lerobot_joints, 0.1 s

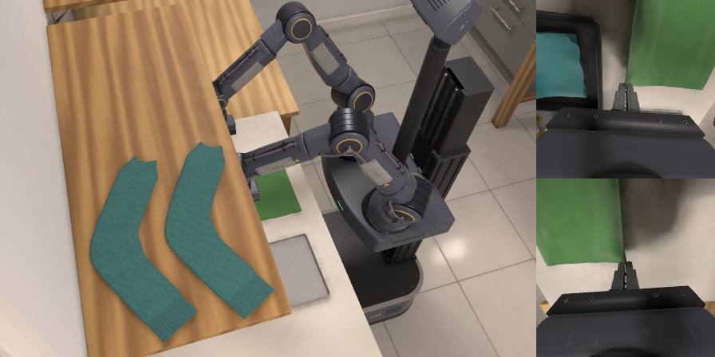R joints -8 34 -9 92 -13 55 -82, 505 -207 67, 0 7 -100, 100 0 0, 2. L joints -39 48 -27 84 3 57 -72, 508 38 70, 0 -3 -100, -100 0 0, 2. Torso joints 462. Base. Camera 724 866 1466, -20 -54 -82, -95 30 3
{"right_j1.pos": -8.2, "right_j2.pos": 34.2, "right_j3.pos": -9.1, "right_j4.pos": 91.5, "right_j5.pos": -13.2, "right_j6.pos": 55.3, "right_j7.pos": -81.6, "right_grip.pos": 2, "left_j1.pos": -38.8, "left_j2.pos": 47.9, "left_j3.pos": -26.6, "left_j4.pos": 84.1, "left_j5.pos": 2.9, "left_j6.pos": 57.5, "left_j7.pos": -72.3, "left_grip.pos": 2, "t1.pos": 462.0, "forward.pos": 0.0, "left.pos": 0.0, "turn_left.pos": 0.0}

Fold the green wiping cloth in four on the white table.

{"right_j1.pos": -7.5, "right_j2.pos": 36.9, "right_j3.pos": -8.6, "right_j4.pos": 87.1, "right_j5.pos": -12.9, "right_j6.pos": 56.8, "right_j7.pos": -82.3, "right_grip.pos": 0, "left_j1.pos": -36.7, "left_j2.pos": 50.2, "left_j3.pos": -26.0, "left_j4.pos": 79.7, "left_j5.pos": 3.0, "left_j6.pos": 59.1, "left_j7.pos": -73.1, "left_grip.pos": 0, "t1.pos": 462.1, "forward.pos": 0.0, "left.pos": 0.0, "turn_left.pos": 0.0}
